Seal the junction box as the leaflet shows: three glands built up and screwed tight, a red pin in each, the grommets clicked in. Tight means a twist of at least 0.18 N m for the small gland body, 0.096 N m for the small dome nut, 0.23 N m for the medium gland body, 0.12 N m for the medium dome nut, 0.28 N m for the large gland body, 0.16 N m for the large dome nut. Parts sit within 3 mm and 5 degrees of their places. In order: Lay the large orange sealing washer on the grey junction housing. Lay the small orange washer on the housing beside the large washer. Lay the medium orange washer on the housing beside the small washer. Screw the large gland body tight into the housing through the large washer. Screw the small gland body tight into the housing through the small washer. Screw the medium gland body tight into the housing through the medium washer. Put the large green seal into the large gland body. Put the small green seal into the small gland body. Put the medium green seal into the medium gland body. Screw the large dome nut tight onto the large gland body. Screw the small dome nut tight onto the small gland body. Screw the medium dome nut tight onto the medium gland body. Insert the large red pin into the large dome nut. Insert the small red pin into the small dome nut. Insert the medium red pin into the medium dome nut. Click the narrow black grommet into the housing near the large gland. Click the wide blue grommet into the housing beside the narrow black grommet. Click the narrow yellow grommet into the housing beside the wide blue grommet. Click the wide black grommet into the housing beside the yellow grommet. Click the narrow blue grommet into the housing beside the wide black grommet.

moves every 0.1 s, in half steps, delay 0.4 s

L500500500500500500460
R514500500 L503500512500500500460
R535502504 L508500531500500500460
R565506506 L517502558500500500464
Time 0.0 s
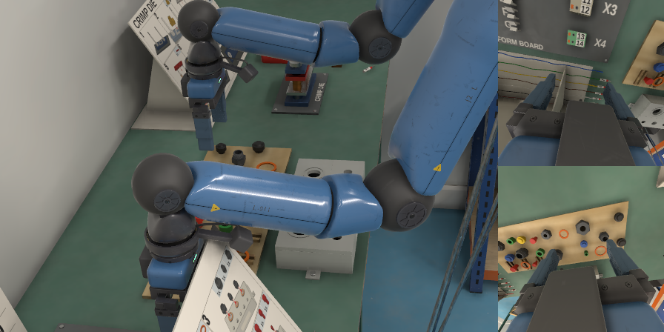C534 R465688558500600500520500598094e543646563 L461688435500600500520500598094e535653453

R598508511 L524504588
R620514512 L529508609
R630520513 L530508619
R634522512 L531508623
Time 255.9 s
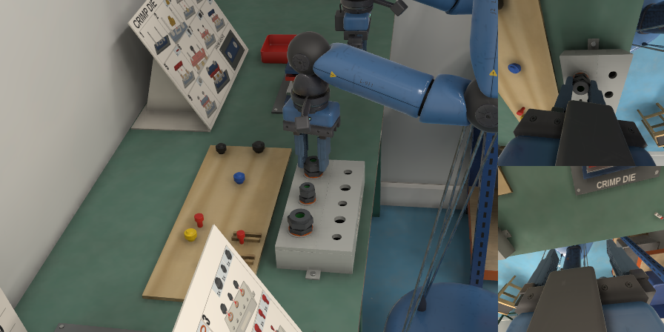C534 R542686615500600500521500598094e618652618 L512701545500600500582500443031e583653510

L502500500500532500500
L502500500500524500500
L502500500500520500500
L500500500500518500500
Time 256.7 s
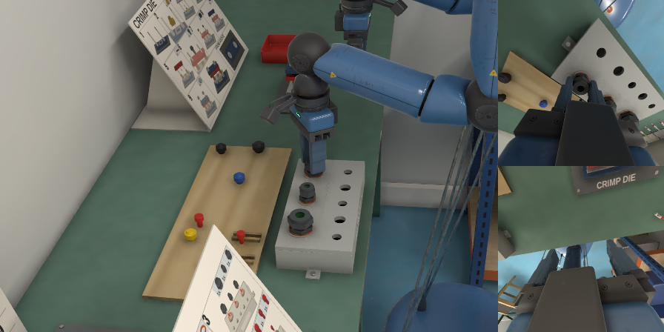C534 R541686615500600500521500598094e618652618 L512701545500600500530500405031e583653510

hold
hold
hold
L500500500500506498515
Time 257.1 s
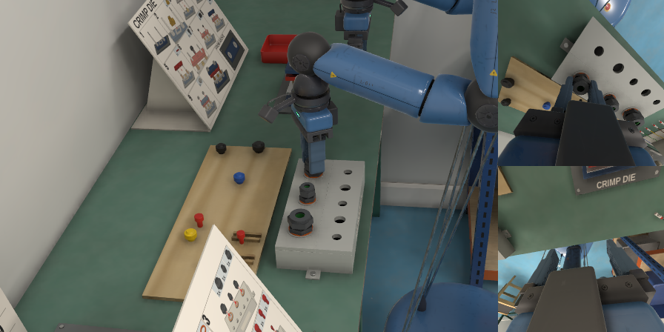C534 R542686616500600500521500598094e618652618 L512701545499600500525500403032e583653510

L500500500500504498507
L500500500500504500500
hold
hold
hold
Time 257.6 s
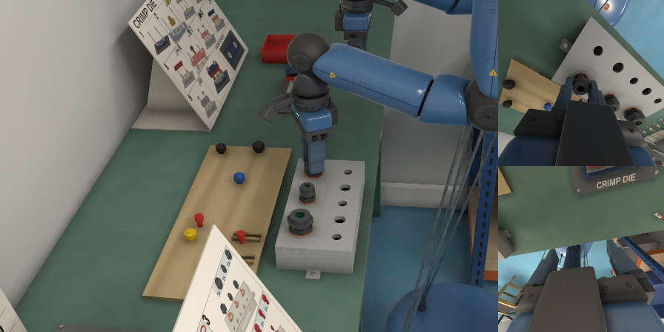C534 R542686616500600500521500598094e618652618 L512701545500600500524500403035e583653510

L500496500
L500482500
L498468496500498500500
L485468476500488500500
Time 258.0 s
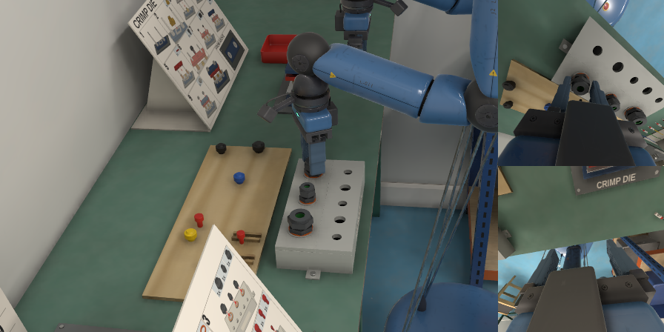C534 R542686615500600500521500598094e618652618 L512701545500600500522500403039e583653510

L466478450500472500500
L448492424500448500500
L438504405500426500500
L433510397498412500500
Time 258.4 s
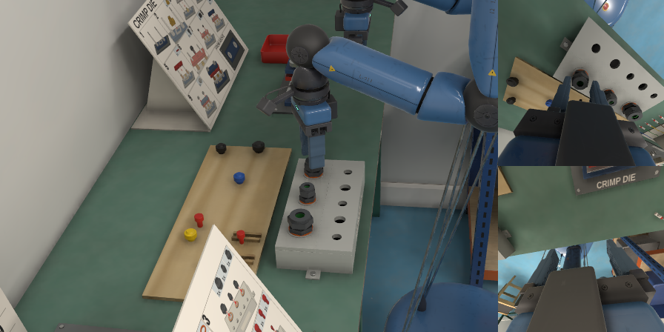C534 R542686616500600500521500598094e618652618 L511696543500600500526500403039e582653511

L431512398498404500500
L431512398498400500500
L431512396498400500500
L431512398498400500500
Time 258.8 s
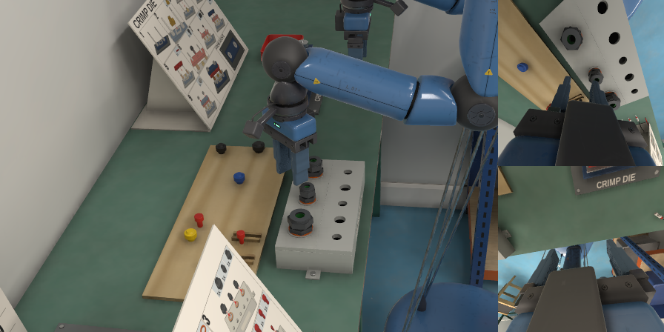C534 R542686615500600500521500598094e618652618 L498696523500600501571500430039e575653512

L434516403498402500500
L448524422498408500500
L465528446498418500500
L482526472498442500500
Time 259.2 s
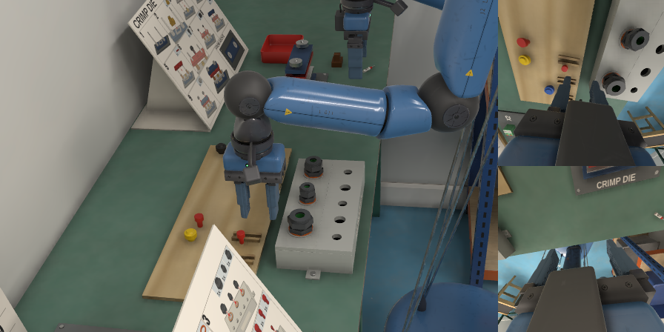C534 R542686616500600500521500598094e618652618 L482699500500600501600500499039e561651509

L493522491498466502500
L500516498498484502500
L502510500
L500504500500500500500
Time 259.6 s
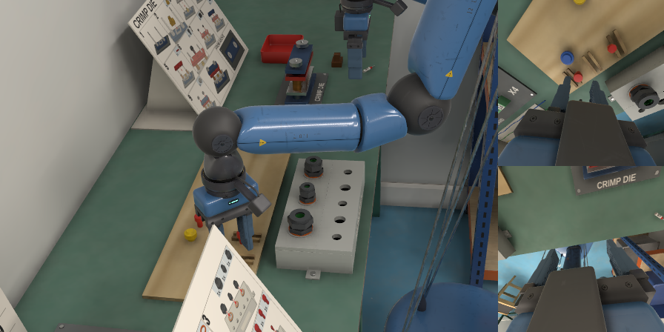C534 R541686615500600500521500598094e618652618 L474704488501600500583499555039e551648505

hold
hold
hold
L500512502
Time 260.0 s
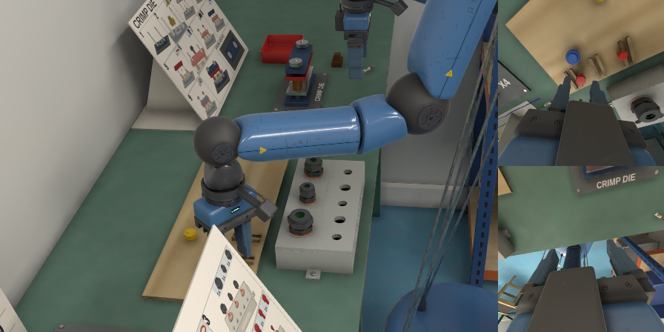C534 R542686616500600500521500598094e618652618 L474707487500600500579500561039e552648505

L500522502
L500520500
L500514498
L500508500
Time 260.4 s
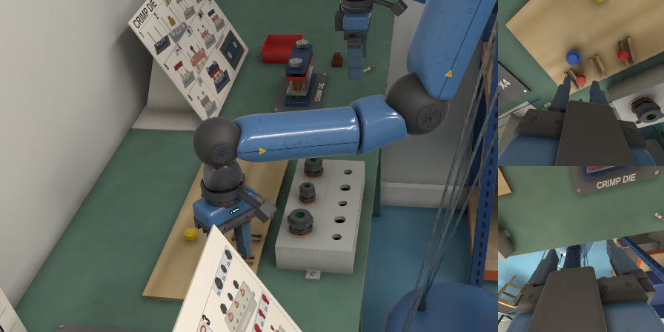C534 R542686615500600500521500598094e618652618 L474708487500600500579500561039e552648505

hold
hold
hold
L502500500500500500461
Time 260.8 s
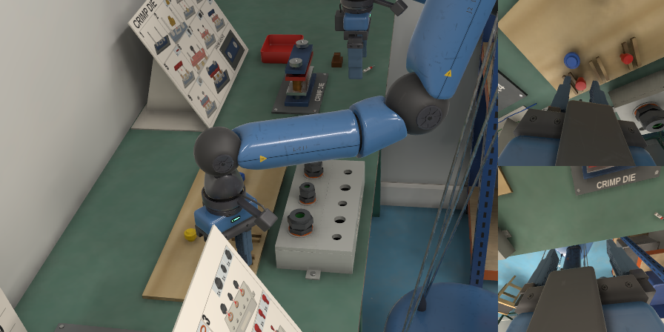C534 R541686615500600500521500598094e618652618 L474712487500600500579500561039e551648505

hold
hold
hold
hold
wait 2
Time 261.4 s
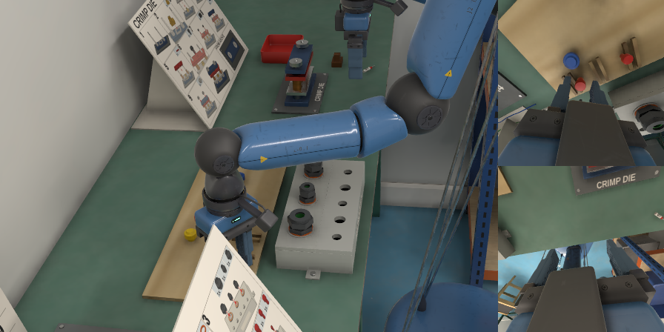C534 R542686615500600500521500598094e618652618 L474712487500600500579500561027e552648505

hold
L500488500
L500472500
L500454500
L506438503
L537432520
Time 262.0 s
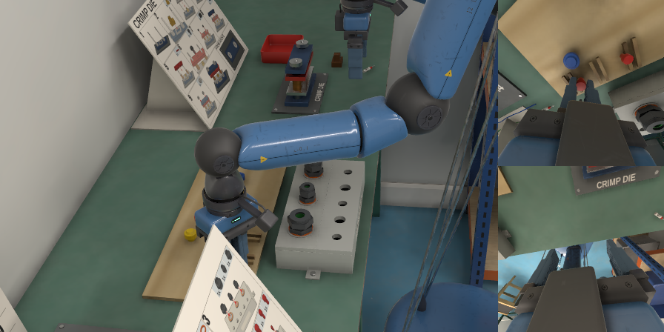C534 R542686615500600500521500598094e618652618 L474711487500600500579500561019e552648505

L569436538
L593452549
L601470554
L588486548
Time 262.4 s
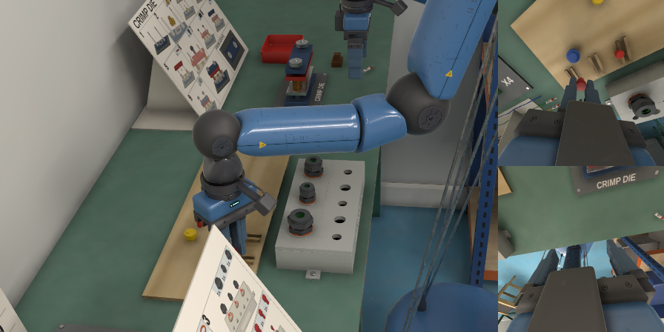C534 R541686615500600500521500598094e618652618 L475700488500600500579500561019e555649506

L567494536
L541502523
L522508511
L511510505
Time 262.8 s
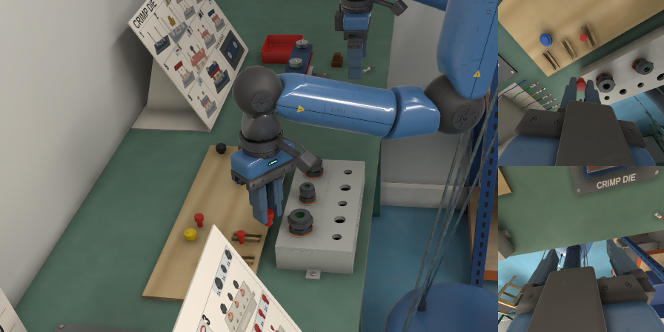C534 R542686616500600500521500598094e618652618 L495691499499600499579501561019e573653511

L504508502
hold
hold
hold
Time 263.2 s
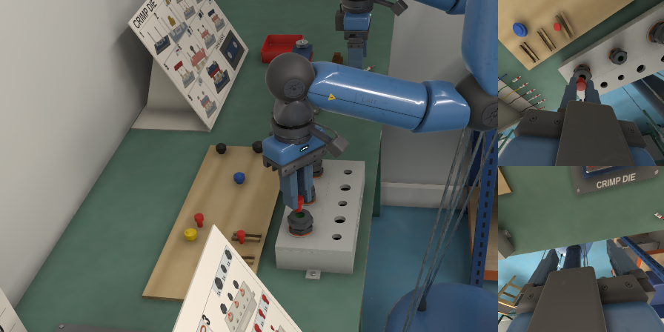C534 R542686615500600500521500598094e618652618 L503691503500600500579500561019e580653512

L500502500
L500506500
L500508500
L500508500
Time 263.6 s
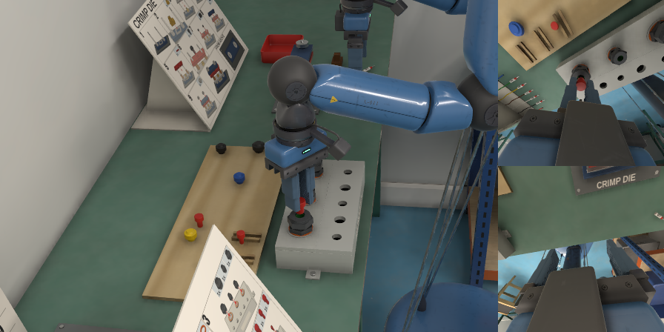C534 R542686615500600500521500598094e618652618 L503692503500600500579500561019e580653512

L502510500
L502510500
L500510500
L500510500
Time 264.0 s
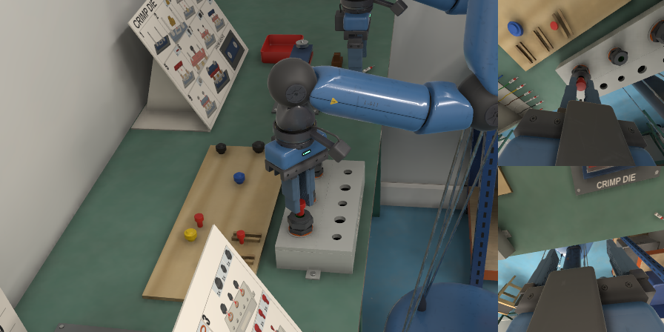C534 R542686615500600500521500598094e618652618 L503693503500600500579500561019e581653512

L500510500
L500510500
L500506500
hold
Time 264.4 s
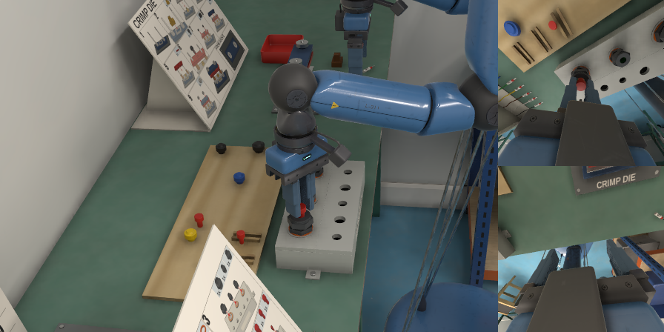C534 R542686615500600500521500598094e618652618 L503696503500600500579500561019e581653512

hold
L500500500500500500515
L500500500500500500512
hold
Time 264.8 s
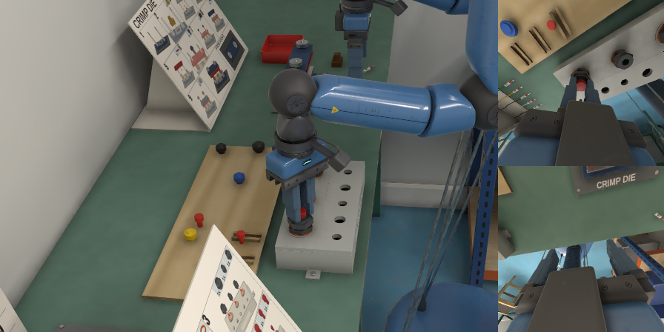C534 R542686615500600500521500598094e618652618 L503697503500600500579500561019e581653512

hold
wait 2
L500490500
L500476500
L484474504500490500500
